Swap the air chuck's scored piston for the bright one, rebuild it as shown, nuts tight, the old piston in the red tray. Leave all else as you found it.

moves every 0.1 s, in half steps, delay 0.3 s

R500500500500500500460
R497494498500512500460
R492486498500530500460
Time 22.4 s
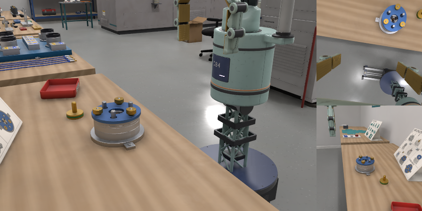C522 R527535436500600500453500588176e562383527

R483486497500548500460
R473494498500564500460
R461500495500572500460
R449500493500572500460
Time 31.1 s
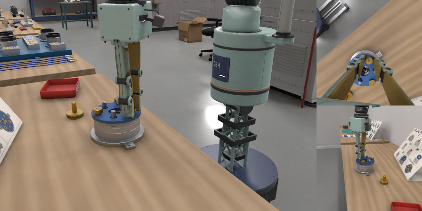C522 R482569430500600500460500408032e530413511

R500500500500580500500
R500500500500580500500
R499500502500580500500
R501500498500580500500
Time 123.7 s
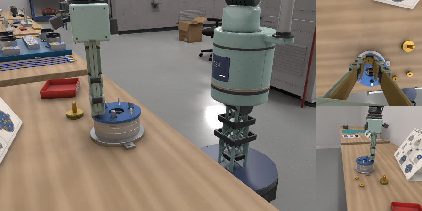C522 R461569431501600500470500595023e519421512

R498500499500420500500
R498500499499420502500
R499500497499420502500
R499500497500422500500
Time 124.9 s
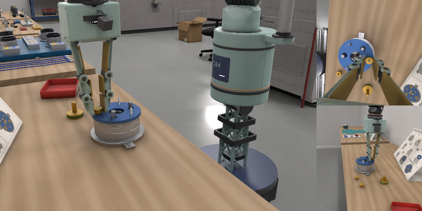C522 R461569431500600500417500445023e519421512

R500500500500420500500
R501500498500420500500
R500500500500420500500
R501500498500420500500
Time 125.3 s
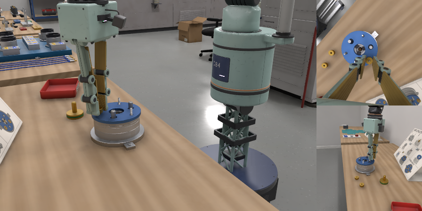C522 R461569431500600500464500407023e519421512

R500500500500430500510
R500500500500462500509
hold
R500500500500500500500
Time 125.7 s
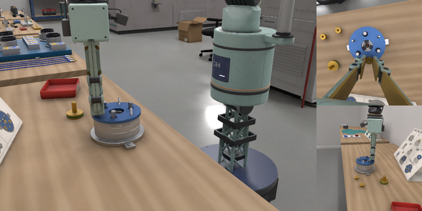C522 R461569431500600500525500403023e519421512

hold
hold
R500500500500510500500
R500500500500542500500
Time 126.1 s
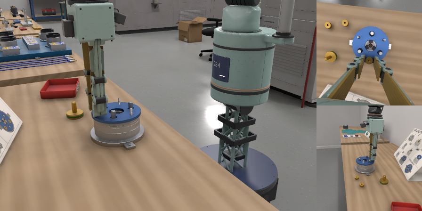C522 R461569431500600500542500409033e519421512

R500500500500570500500
R500500500500578500500
R500500500500580500500
R500500500500580500500
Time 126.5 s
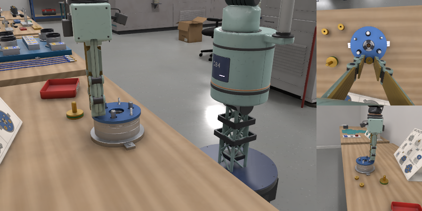C522 R461569431500600500521500402032e519421512

R500500500500580500500
R500500500500580500500
R500500500500580500500
R500500500500580500500
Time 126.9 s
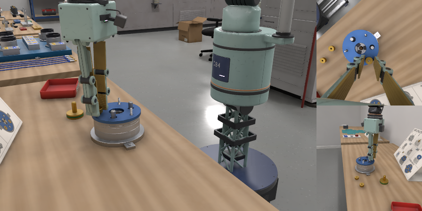C522 R461569431500600500461500408032e519421512

R500500500500580500500
R500500500500580500500
R500500500500578500500
R500500500500580500500
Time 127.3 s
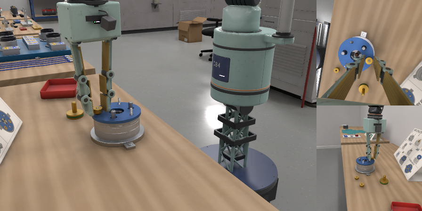C522 R461569431500600500414500448032e519421512

R500500500500580500500
R502500501500578500500
R502500501500578500500
R501500498500580500500
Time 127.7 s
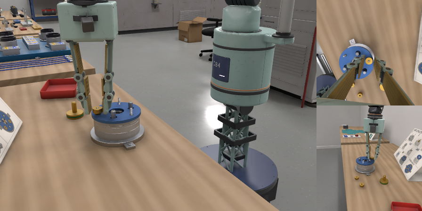C522 R461569431500600500400500508032e519421512

R499500497500580500500
R500500500500580500500
R500500500500580500500
R500500500500580500500
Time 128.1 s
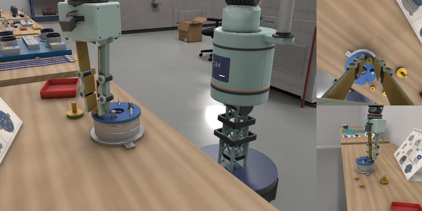C522 R461569431500600500423500564032e519421512

R500502500500580500500
R500500500500580500500
R500500500500580500500
R500500500500580500500
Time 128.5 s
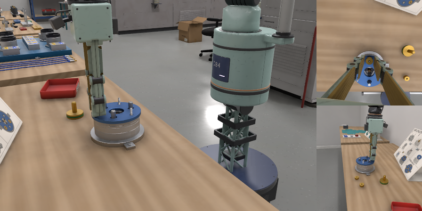C522 R461569431500600500475500597032e519421512

R500500500500578500500
R500500500500580500500
R500500500500580500500
R500500500500580500500
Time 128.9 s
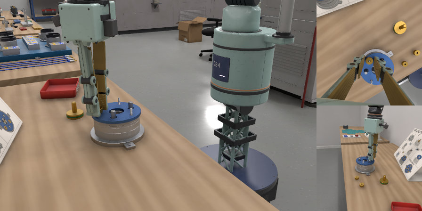C522 R461569431500600500536500593032e519421512

R500500500500580500500
R500500500500578500500
R500500500500580500500
R500500500500580500500
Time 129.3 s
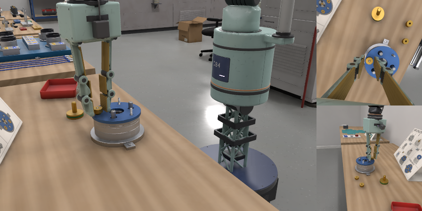C522 R461569431500600500583500555032e519421512

R500500500499564502500
R500500500499532502500
hold
hold
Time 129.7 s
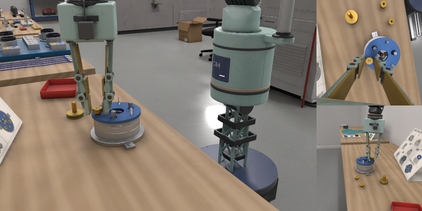C522 R461569431500600500600500498032e519421512

R500500500500498500484
hold
hold
hold
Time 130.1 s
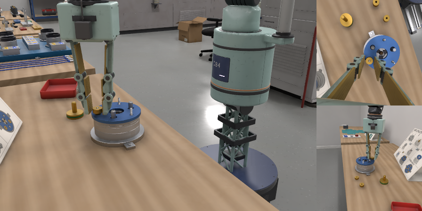C522 R461569431500600500600500490033e519421512

hold
R500500500500500500491
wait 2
R500500500500466500500
R500500500500432500500
R500500500500420500500
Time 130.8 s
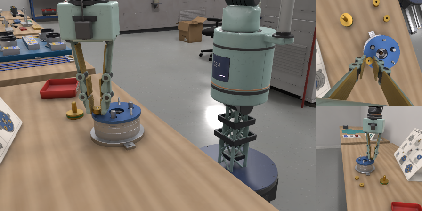C522 R461569431500600500600500491023e519421512

R500500500500420500500
R500500500500420500500
R500500500500420500500
R500500500500420500500
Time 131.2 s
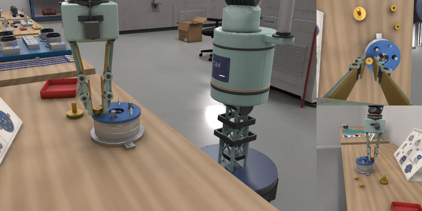C522 R461569431500600500595500532023e519421512

R498500499500420500500
R498500499500420500500
R498500499500420500500
R498500499502420501500
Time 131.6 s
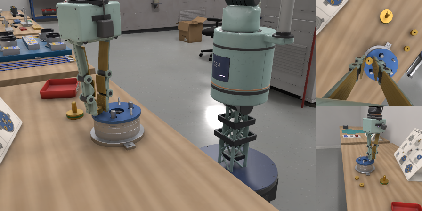C522 R461569431500600500565500576023e519421512

R498500499502420501500
R498500499500420500500
R498500499500420500500
R498500499499420502500
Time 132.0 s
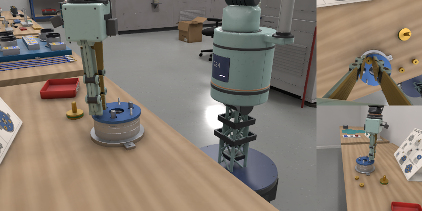C522 R461569431500600500509500600023e519421512

R498500499499420502500
R498500499499420502500
R498500499500420500500
R498500499500420500500
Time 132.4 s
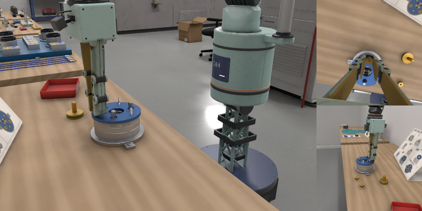C522 R461569431500600500443500582023e519421512

R498500499500420500500
R499500497500422500500
R499500497500422500500
R498500499498420499500
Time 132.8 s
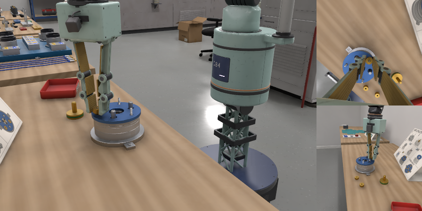C522 R461569431500600500406500533023e519421512

R500500500498420499500
R500500500500420500500
R501500498500420500500
R501500498500420500500
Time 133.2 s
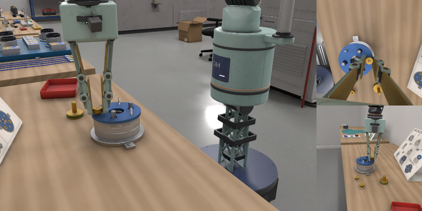C522 R461569431500600500404500472023e519421512

R501500498500420500500
R500500500500420500500
R500500500498420499500
R500500500500420500500
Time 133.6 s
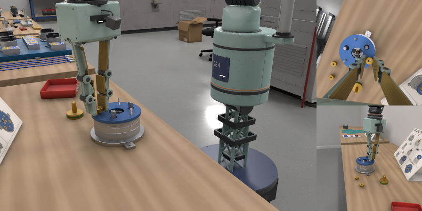C522 R461569431500600500438500422023e519421512

R501500498500420500500
R501500498500420500500
R500500500500430500510
R500500500500462500509
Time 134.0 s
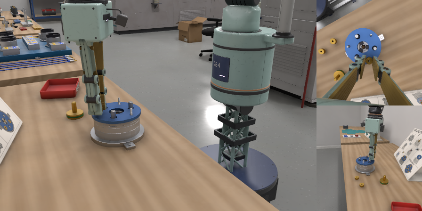C522 R461569431500600500487500401023e519421512

hold
R500500500500500500500
R500500500500510500500
R500500500500542500500
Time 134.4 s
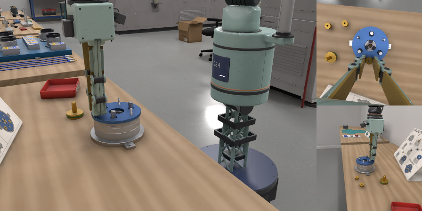C522 R461569431500600500541500409028e519421512

R500500500500570500500
R500498500500580500500
R500500500500580500500
R500500500500580500500
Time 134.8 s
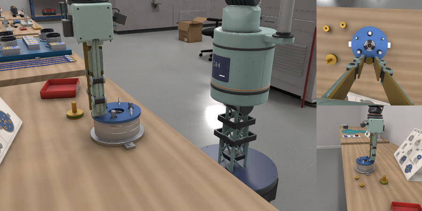C522 R461569431500600500535500406033e519421512

R500500500500580500500
R500500500500580500500
R500500500500580500500
R500500500500580500500
